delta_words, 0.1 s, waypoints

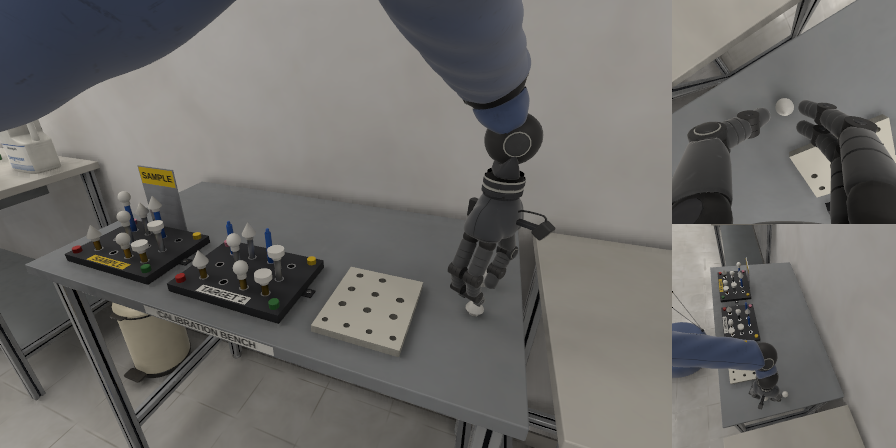R 253 394 526, -1 100 1, -81 0 -58, 36, tips 0 -30 176, 15 28 178, -15 29 178. Base. Camera 462, -1 45 89, 100 2 0

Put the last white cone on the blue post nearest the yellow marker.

R left 1 down 23 away 4 close 1t500500500i500499500m500499500 B500500500
